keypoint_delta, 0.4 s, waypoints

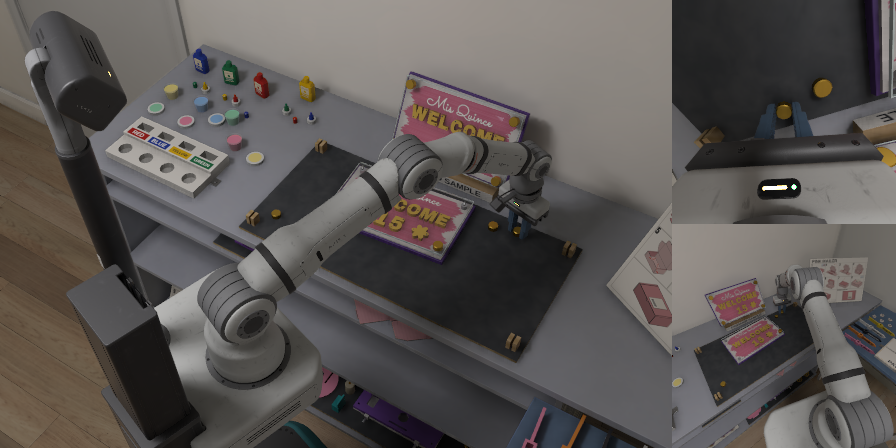R 360 1465 1280, 0 100 0, -66 0 75, 23. Base. Camera 1487, -3 74 67, 100 5 0

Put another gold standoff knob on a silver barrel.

R500497500494500508507500493 B500500500
